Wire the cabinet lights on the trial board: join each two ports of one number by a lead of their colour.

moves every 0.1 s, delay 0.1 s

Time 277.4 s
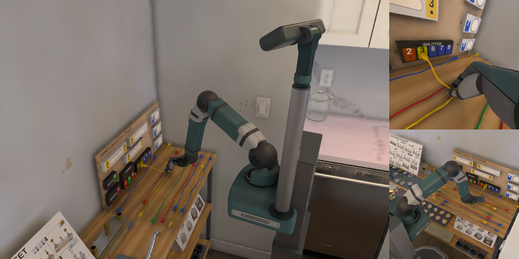C528 R464769630450587494481496598000t515542625i516555626m506543574e517642586

Ri501493498
R499499498t500507498i501495498
R496499494500499501500t500512497i501491497m500500499
R493498489t501517495i502486495m500500497
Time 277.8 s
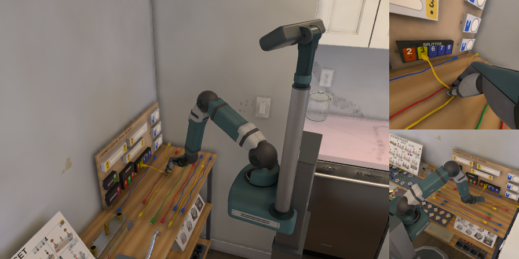C528 R463769629450586494481496598000t516543625i517554626m506543574e516642585

R490498485499498502500t501518494i503483494
R486497482499498503500m500500497
R483497479499498504500m500500497
R480498478499498505500m500500497
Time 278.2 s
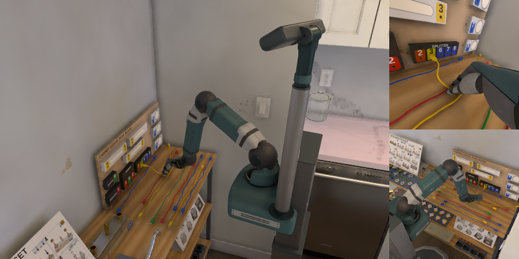C528 R459768624448585492479496598000t516544625i518554626m506544571e514642583

R478499479499498505500m500500497
R478499482499498505500m500500497
R479499485499498504500m500500497
R481499487499498503500m500500497
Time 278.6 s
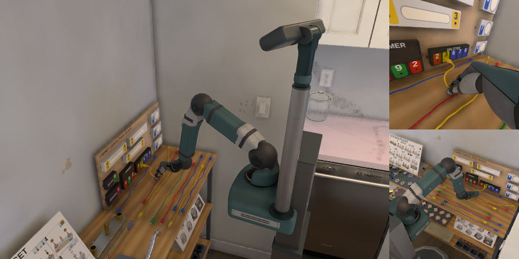C528 R449767615442580489475495597000t517544625i519554626m506544567e509644577

R485499490499498502500m500500497
R490499494m500500497
hold
R499500499
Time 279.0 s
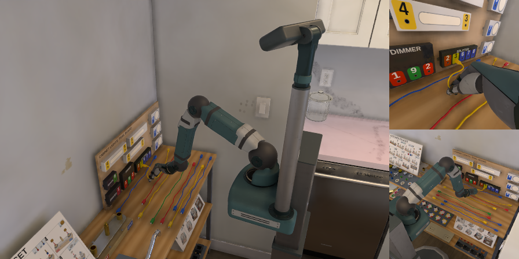C528 R443766611440579487473496596000t517544625i519554626m506545564e507644575

hold
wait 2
Rt500514495i501485494
Rt499501498i499496497m500500502
Rt498487499i497510500m500499508
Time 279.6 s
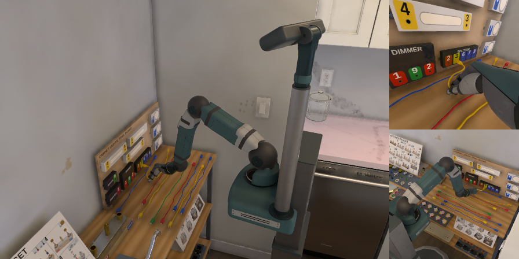C528 R443767611440579487473496596000t517544625i519553626m506545564e507644575

Rt498482500i497515500m500501508
Rt499482499i497514500m500500504
Rt500491499i499507499m500500502
Rm500500502
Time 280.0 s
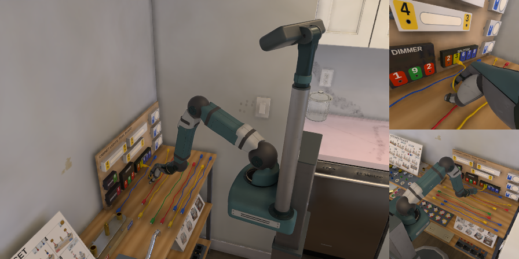C528 R443767611440579487473496596015t515526624i515568625m506544571e507644575

Rm500500502
hold
Rm500499501
R504496500
R510491501500501500500
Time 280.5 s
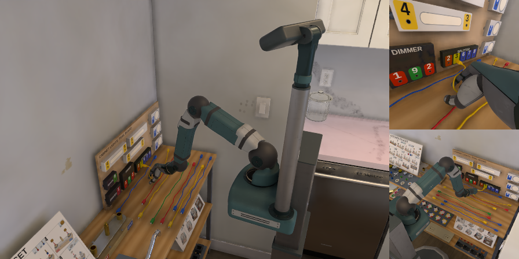C528 R443766611440579487473496596015t515526624i516568625m506544574e507644575

R516484507502501499500
R521479516505500497500
R520478528509498493500
R516481540513495489500
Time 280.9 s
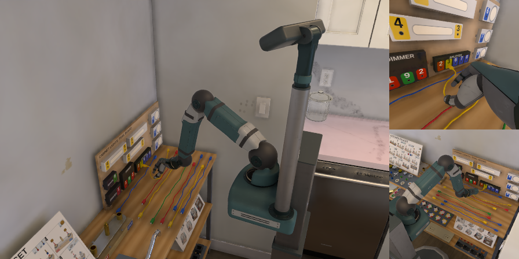C528 R451759616443581492474491596015t515526624i516568625m506543574e511638576

R511485547516492486500
R507490548517490484500
R505493546517488484500
R505495545517488483500
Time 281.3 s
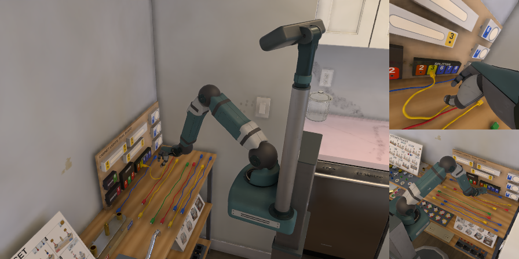C528 R456754638465593507455476586015t515526624i516568625m506543574e519634582

R505496544517487483500
R504498543517487483500
R504499541516486483500
R504499541516486482500
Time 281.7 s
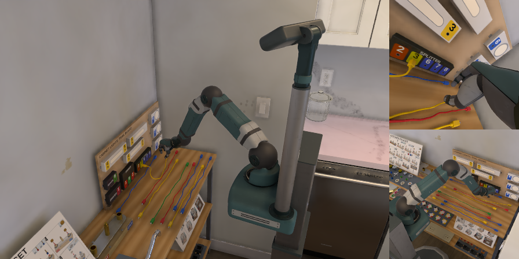C528 R459753655484596523436472571015t515526624i516568625m506543574e521637586

R504499542516486482500
R504500544515486482500
R503503545514487482500
R503506546514487483500
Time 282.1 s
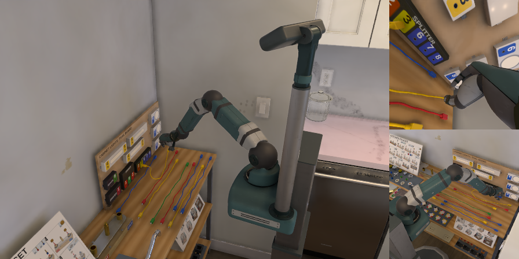C528 R462753674504591542416480550015t515526624i516568625m506543574e522644591

R503511543513488484500
R502517538511490487500
R502521528508493491500
R502521516505496495500
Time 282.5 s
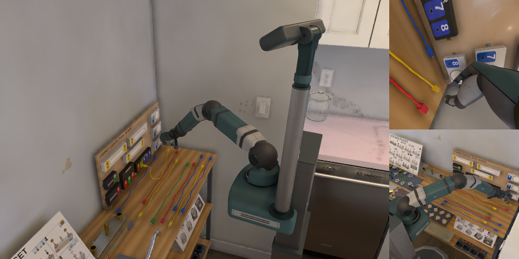C528 R464759694515579559405494532015t515526624i516568625m506543574e523663598

R501515507503498498500
R500507502
R500502500
R500500500500500500500
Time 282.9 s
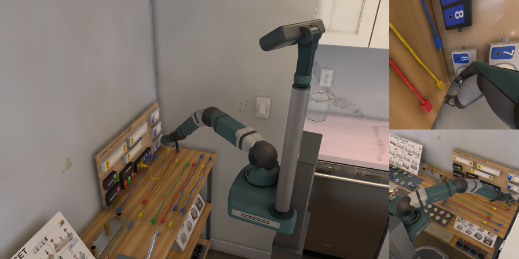C528 R464763696516578561405495530015t515526624i516568625m506543574e523668599

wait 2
R497505495500499500500
R495510491t500505499i500496499m500500499
R495514492500499500500t500501500i499500500m500500501
R496514494500499500500t500505499i500496499m500500499
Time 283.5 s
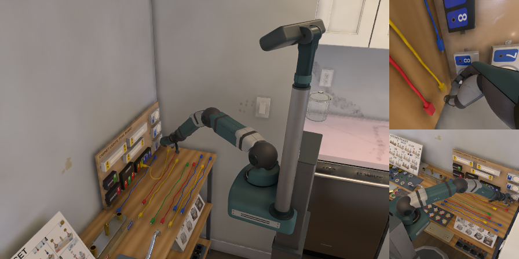C528 R463766693515578561404496529012t515528623i516566625m506543573e522670599

R498511497t501508498i501491498m500500497
R499508499t500499501i500501501m500500501
Rt500501500i500499500m500500501
Rt500496501i499503501m500500502
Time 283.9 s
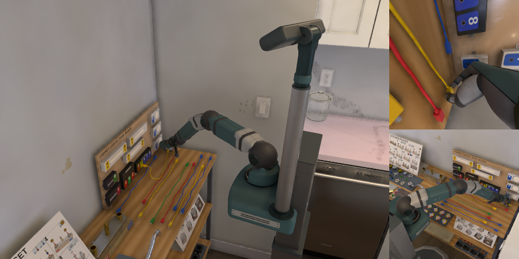C528 R462770692515578561404495529006t515532623i516564625m506543573e522673599

Rt501502500i500495499m500500499
Rt502507499i501491498m500500497
Rt501500502i500498501m500500501
R500503500t501496501i499505501
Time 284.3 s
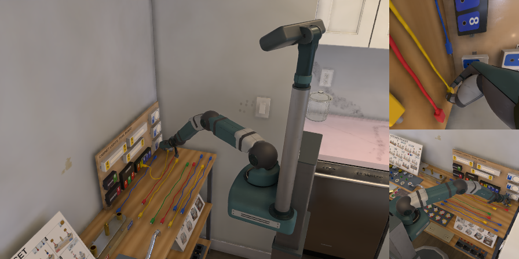C528 R462770692515578561404496529003t514533623i516560624m506543572e522673599

Rt501501500i500498500m500500501
Rt502511497i502487496m500500497
R500502500t503516495i503482494
R500494500m500500497
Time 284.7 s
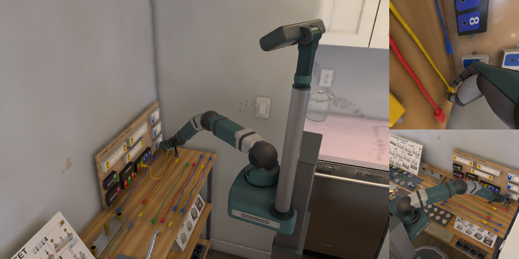C528 R462770692515577562404495529001t514535623i516559624m506543572e522673599

R500484498500499499500m500500497
R500473493501496496500t502512496i502489496m500500497
R500469486503492491500t502506498i501494498m500500497
R500470479505487487500t501505499i500495499m500500497
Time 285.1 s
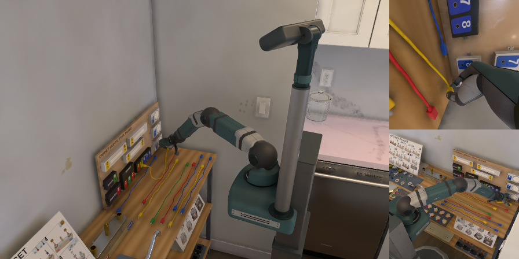C528 R462764691515577562404498526000t514536623i516559624m507543569e522666598

R500473473506484484500m500500497
R499477470506482483500t501508498i501492497m500500497
R499481470506481483500t501510497i502490496m500501498
R500484471506481483500t501511496i502489496m500501498
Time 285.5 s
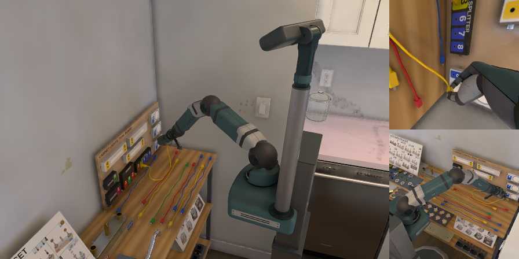C528 R461751679515566573402521501001t515535623i516559625m507543564e521646591

R500485471506481483500t501513496i502487496m500501499
R499486472506480484500t501515495i502486495m500501499
R498486472506480484500t502514495
R498486473506479484500t502515495i503484494
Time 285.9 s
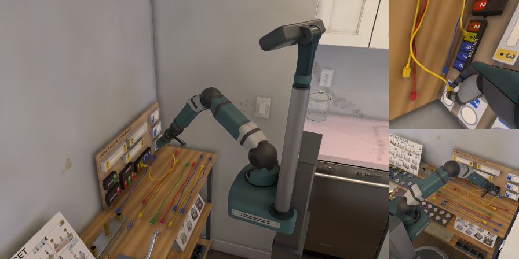C528 R460745668509557582412543480001t514536623i516559625m507545563e520638586

R497486473506479485500
R497486473506479486500
R496486472506479486500t502513496i502487495
R494486472506478486500t501507498i501492497
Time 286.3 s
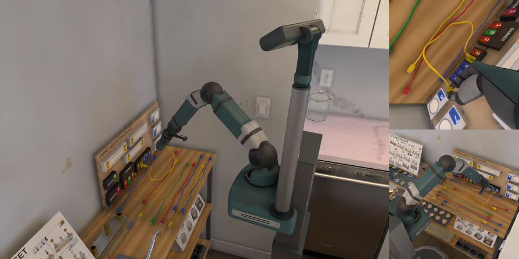C528 R458738655492548587438566458001t514536623i516559625m507545563e521627577

R491486472506478487500t501505498i500494498
R487487473506478488500
R483490475505479489500
R477493483504483492500t501507498i501493498
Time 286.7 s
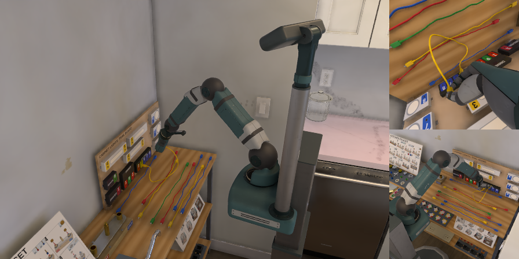C528 R453732644474544586464578449002t514535623i516559625m507545563e521623572

R473497492503488494500i501494498
R477500499501493497500t501508498i501492498
R483501503
R491501503500499500500t500506499i501493498
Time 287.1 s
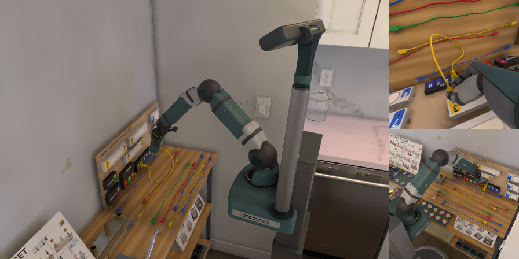C528 R442731640462544581482583447001t514536623i516559625m507545563e517626571

hold
hold
R500500499
hold
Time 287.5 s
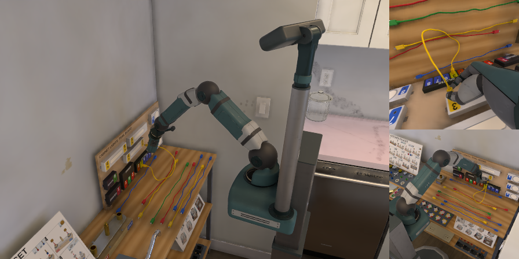C528 R440731641461544581482583447002t514535624i516559625m507545563e516626571

hold
hold
R498499501499503502500
R497498502498506504500
R498498501498505503500
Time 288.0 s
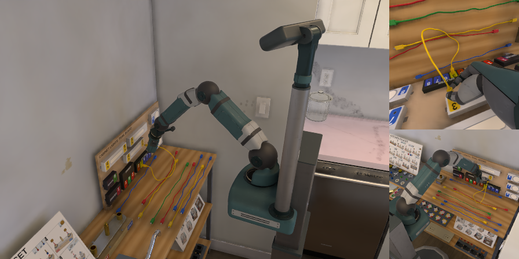C528 R440731641462544581480582447002t514535624i516559625m507545563e516627571

hold
hold
hold
hold
R497500501
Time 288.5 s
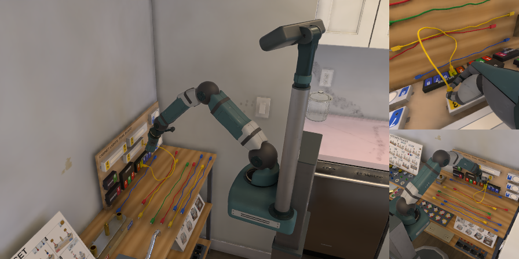C528 R440730641464544582476581446002t514535624i516559625m507545563e516627571

R495501502
R495501502
R496500501
R496499501
